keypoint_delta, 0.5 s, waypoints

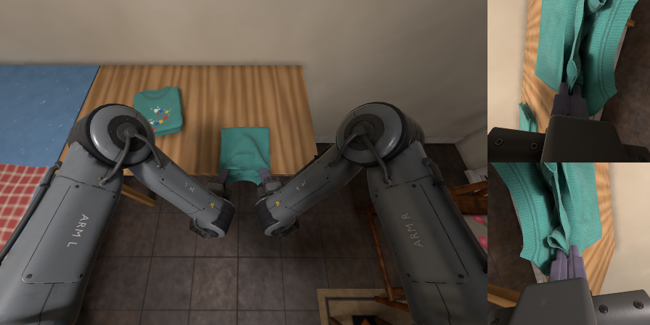R 74 650 248, -19 43 88, 0 -90 44, 4. L -68 650 245, 20 44 88, 0 90 -44, 4. Base. Head 0 66. Camera 686, 0 91 41, 100 0 0

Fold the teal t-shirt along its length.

R500500500500514493500486507 L500500500500511495500488506 B500500500
